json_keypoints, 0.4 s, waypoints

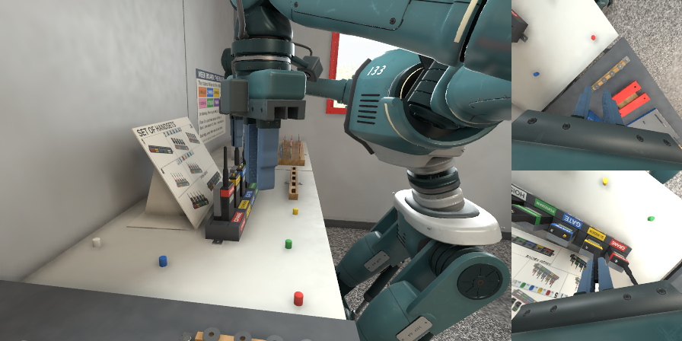R 444 -14 224, -1 0 -100, -65 76 0, 7. L 329 396 250, 0 0 -100, -56 83 0, 22. Base. Camera 288 727 346, 13 -96 -26, -99 -14 2
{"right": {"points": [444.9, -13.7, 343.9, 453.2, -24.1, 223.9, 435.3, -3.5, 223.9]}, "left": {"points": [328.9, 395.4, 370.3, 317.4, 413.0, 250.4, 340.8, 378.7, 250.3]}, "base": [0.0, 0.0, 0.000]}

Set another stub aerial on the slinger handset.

{"right": {"points": [452.6, -9.3, 342.7, 460.0, -16.2, 222.7, 446.2, -1.7, 222.7]}, "left": {"points": [328.8, 395.0, 370.5, 317.3, 412.6, 250.6, 340.7, 378.2, 250.5]}, "base": [0.2, 0.1, 0.000]}
